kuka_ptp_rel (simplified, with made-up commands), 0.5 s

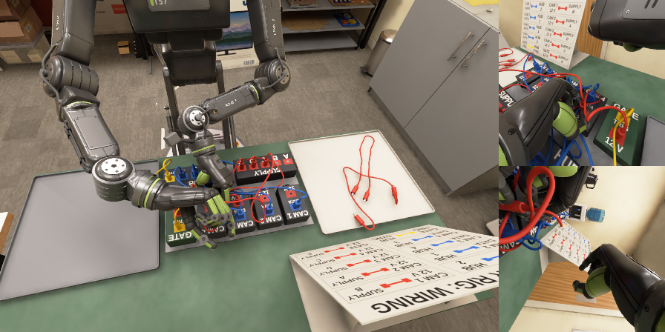R joints 58 11 -52 47 118 -38 -139, 703 20 175, 81 39 -44, -32 92 22, 13, tips 15 27 124, 15 67 125, 6 43 74, -10 41 66, -22 39 59. L joints 41 7 -64 81 -11 -81 127, 584 2 61, 50 -34 -80, -61 -79 -4, 2, tips 18 -34 107, 19 -57 108, 7 -45 63, -10 -43 56, -22 -42 51. Torso joints 430. Base. Camera 848 23 625, -54 16 -82, 21 98 5

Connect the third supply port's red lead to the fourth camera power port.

R: PTP_REL {A1 0.05, A2 -0.10, A3 0.06, A4 -0.25, A5 0.05, A6 -0.10, A7 -0.14}
R: GRIP(13.0)
L: PTP_REL {A1 -0.25, A2 -0.07, A3 -0.09, A4 -0.53, A5 -0.34, A6 0.63, A7 0.33}
L: GRIP(0.0)
L: SET_thumb({thumb_x 0.0, thumb_y -1.0, thumb_z 0.0})
